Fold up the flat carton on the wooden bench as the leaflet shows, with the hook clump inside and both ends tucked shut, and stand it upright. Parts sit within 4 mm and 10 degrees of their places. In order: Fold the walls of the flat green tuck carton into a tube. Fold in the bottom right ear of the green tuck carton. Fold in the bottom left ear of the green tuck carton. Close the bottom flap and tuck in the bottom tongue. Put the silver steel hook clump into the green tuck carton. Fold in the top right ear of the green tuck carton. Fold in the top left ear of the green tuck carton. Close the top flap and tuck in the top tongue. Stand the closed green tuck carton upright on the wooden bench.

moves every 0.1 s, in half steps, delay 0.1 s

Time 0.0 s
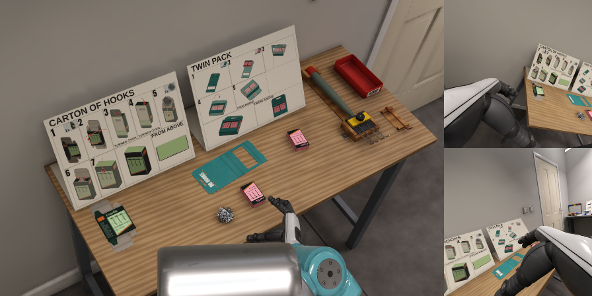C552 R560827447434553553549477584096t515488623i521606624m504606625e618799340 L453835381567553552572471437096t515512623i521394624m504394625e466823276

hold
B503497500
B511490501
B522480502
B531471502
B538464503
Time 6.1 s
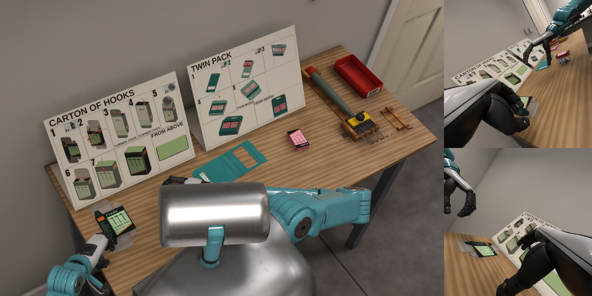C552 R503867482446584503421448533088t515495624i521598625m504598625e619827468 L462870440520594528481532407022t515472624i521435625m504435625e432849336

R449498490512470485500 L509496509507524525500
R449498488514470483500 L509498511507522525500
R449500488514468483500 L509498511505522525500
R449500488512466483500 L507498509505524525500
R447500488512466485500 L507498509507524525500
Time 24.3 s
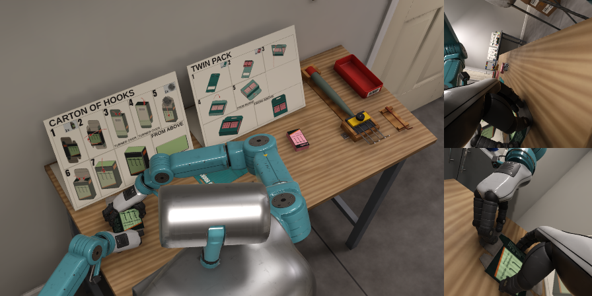C552 R470888479499600500405499468073t515504624i521590626m504594625e561821494 L471887460490586550406508467022t515471625i521435626m504435625e426843364

Rt500505500i500497500m500498500
Rt501510500i500493500m500495500 Lt502502500
Rt501516500i500489500m500493500 Li499500500
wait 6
Li501500499
R500506500500500498500
R498506500501500494500 Li501500500
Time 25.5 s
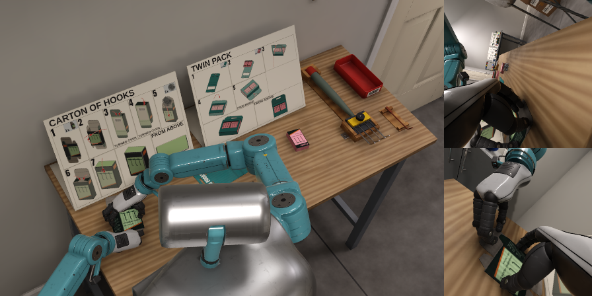C552 R469888479499600500405499468069t515507625i521590625m505593625e560821495 L471888460490586550406508468022t515471624i521435625m504435625e426843364

R496504498503498490500
R496502498503498488500 Lt502500500i500498500
R496502498504500484500 Lt501495499i500501500m500501500
R494500497506500483500 Lt501493499m500502500
R492500495506500481500
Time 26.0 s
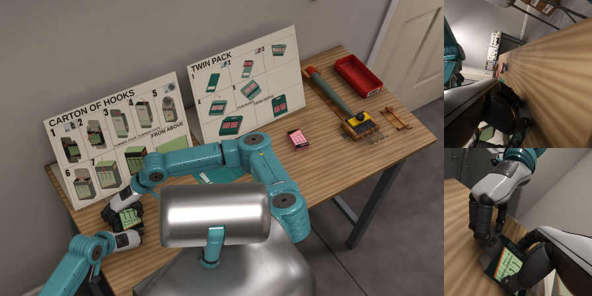C552 R469887479509600503406509468068t515507625i521588625m505592625e555819494 L471888460490586550406508467021t515470624i521435625m504435625e426843364

R492500495506500481500 Li500502499
R492500497506500481500 Lt500505501i500499501m500498501
R490500497506500483500 Lm500498500
R490500495506500485500 Lt499508501i500498501
R490500495506500485500t501518498i500489500m500494499 Lt500506501
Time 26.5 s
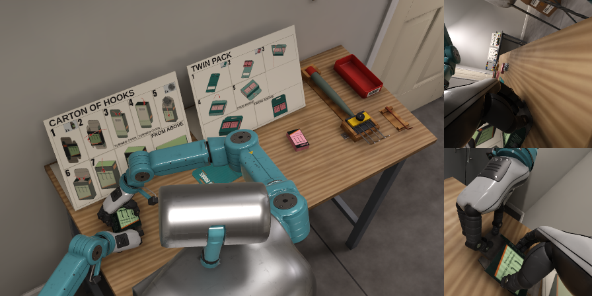C552 R467885478523597508408525469063t515509625i521586625m505589625e545816493 L471888460491586550406509468018t515469624i521436625m504435625e426843364

R488502495504500484500m500494499 Lt500505501
R488504495503500486500t502517498i500488499m500494499
R488508495503500488500t502517498i500487499m500494500 Lt501504501
R488508495t502516498i500486499m500494500 Li500497501
R490508495502500496500t502516498i500486499m500494500
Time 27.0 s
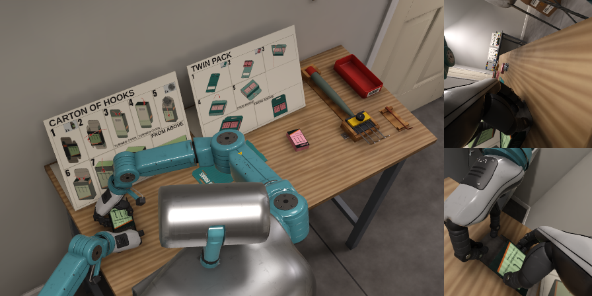C552 R464884477534593511412536470050t514517624i521581625m505582625e536815490 L471888460490586550406508468021t514471624i521435625m504434625e426843364

R492508497t502513498i500488498m500494499
R492506497t501507499i500492499m500497500 L498506500t502504501
Rt500502499i500495499m500499500
Rt499500500i500498500m500501500
Rt499499500i500499500 Li501499500
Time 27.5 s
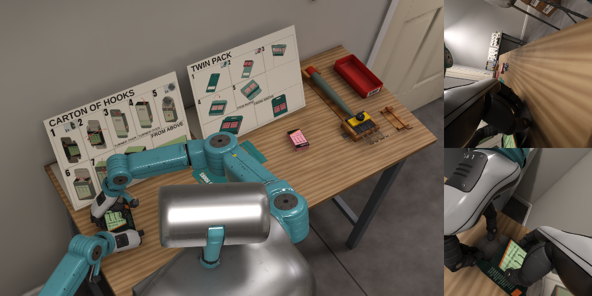C552 R462885476536593512412538471042t516521624i521577625m505578625e534815488 L471888460490586550406508468023t514472625i521434626m504435625e426843364

Rt499498500m500502500 Lt503503500
Rt500498501i500499500
Rt500498501i499500500 Lm500500501
R500502500500498500500i500501500
Rt500499500
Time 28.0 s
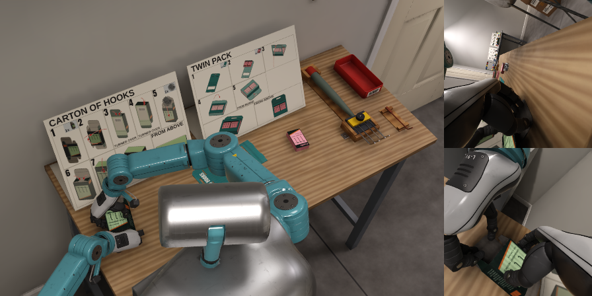C552 R462885476535593512412537470046t515518624i521578625m505580625e534815489 L471888460490586550406508468023t515473624i521434625m504435625e426843364

Rt500501500i500499500m500499501
Lt503502501
R500502500498500502500t501500500i500499500 Lt503501501m500498500
R494502497497502508500t500495500i500504500m500504500 Li500500501
R490502495495504513500t500487501i500512501m500511500 L498502496
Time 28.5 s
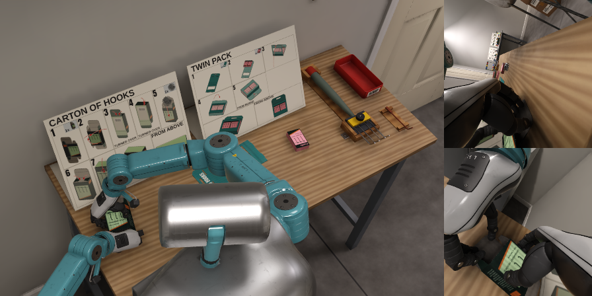C552 R462885476535593511412536470046t515518624i521578625m505579626e535815489 L471888460490586550406508468023t515473624i521434626m504435625e426843364

R488502495494504519500t500483500i500516500m500514500 L498484486i500501500m500498501
R490504497494502521500t501485500i500514500m500513500 L495462473498500498500m500500501
R490504497494500521500t501489499i500512499m499509500 L492444463499498494500t499499500m500501500
R494502499494500517500t501493499m499506499 L488440459499494488500
R504492502495500512500t501495499i500501500m500501500e525498511 L486440460498492482500t498498500
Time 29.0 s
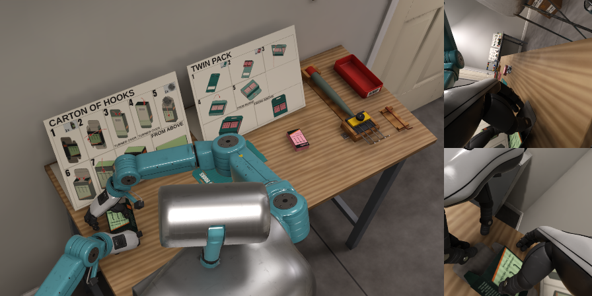C552 R458886475518598506407519470083t515498624i521596625m504596626e541819490 L470879453492587549406511466024t517473625i521435626m504434626e421840357

R515482506497500508500i500498500m500498500 L486440466497490475500
R523480509497500510500t501499500 L485438472495488469500
R527484509497500512500t500503501 L485440474495488467500
R533492512497500514500t500504501 L484440476495488469500
R535502510495500513500 L484440476495486469500
